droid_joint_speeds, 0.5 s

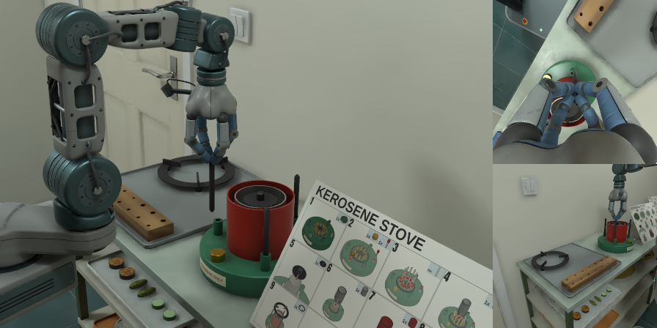R joints 52 -41 -6 109 -1 77 8, 450 -187 242, 0 0 -100, 95 -32 0, 6, tips 0 -12 157, 12 0 157, 0 13 157, -13 0 157. Torso joints 577. Camera -439 -1031 752, 70 59 -40, 65 -76 2

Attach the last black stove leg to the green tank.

[0.04, 0.05, 0.04, -0.06, 0.00, 0.02, -0.09, 1.00, 0.000, 0.000, 0.000, 0.000, 0.000, 0.000, 0.000, 0.000, 0.000, 0.000, 0.000, 0.000, 0.000]
